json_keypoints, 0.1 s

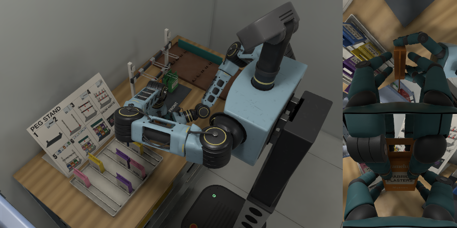R 437 29 905, 60 77 -23, 79 -61 1, 65, tips 19 -40 131, 19 41 131, -19 41 131, -19 -40 131. L 439 32 942, 0 0 -100, -61 -79 0, 33, tips 19 24 131, 19 -25 131, -19 -25 131, -19 25 131. Base. Camera -84 669 2015, 36 -52 -77, -82 -58 0
{"right": {"points": [365.7, -62.8, 931.9, 404.0, 55.3, 904.3, 470.8, 3.6, 904.9], "thumb": [18.5, -40.1, 130.8], "index": [18.6, 40.6, 131.0], "middle": [-18.6, 40.6, 131.0], "ring": [-18.6, -40.4, 131.0]}, "left": {"points": [439.1, 32.7, 1062.4, 423.3, 11.5, 942.4, 455.3, 53.1, 942.3], "thumb": [18.6, 24.1, 130.8], "index": [18.6, -24.7, 130.9], "middle": [-18.6, -24.6, 131.0], "ring": [-18.6, 24.7, 131.3]}, "base": [0.0, 0.0, 0.000]}

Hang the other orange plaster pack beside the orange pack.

{"right": {"points": [365.7, -62.8, 932.0, 409.8, 50.7, 904.4, 464.9, 8.2, 905.0], "thumb": [18.5, -32.7, 129.9], "index": [18.6, 30.6, 130.3], "middle": [-18.6, 30.9, 130.3], "ring": [-18.6, -31.3, 130.3]}, "left": {"points": [439.6, 33.2, 1070.8, 423.7, 11.8, 950.9, 456.0, 53.7, 950.8], "index": [18.6, -24.9, 130.8], "middle": [-18.6, -25.1, 131.0], "ring": [-18.6, 24.9, 131.2]}}
